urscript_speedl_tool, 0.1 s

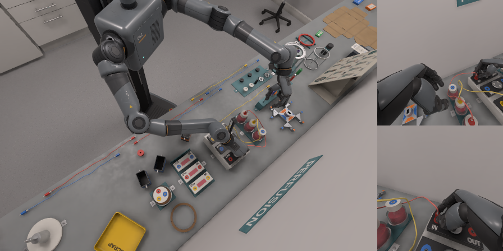R 337 891 269, 45 86 26, 60 -8 -79, 0, tips 17 46 121, 25 65 128, 6 39 117, -14 43 56. L 455 745 463, -29 93 -22, -61 0 79, 33, tips 17 -22 123, 26 -71 124, 6 -72 124, -13 -40 66. Base. Camera 1780, 5 92 40, 100 -6 0

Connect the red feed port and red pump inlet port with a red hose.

speedl(in_tool([-0.004, -0.004, -0.002, 0.00, 0.00, 0.00]), a=5) # right
rq_move(255) # right
set_thumb([0.000, 0.000, 0.000]) # right
set_index([0.000, 0.000, 0.000]) # right
set_middle([0.000, 0.000, 0.000]) # right
set_ring([0.000, 0.000, 0.000]) # right
speedl(in_tool([0.000, 0.000, 0.000, 0.00, 0.00, 0.00]), a=5) # left
rq_move(169) # left
set_thumb([0.000, 0.000, 0.000]) # left
set_index([0.000, 0.000, 0.000]) # left
set_middle([0.000, 0.000, 0.000]) # left
set_ring([0.000, 0.000, 0.000]) # left
set_base([0.000, 0.000, 0.00])
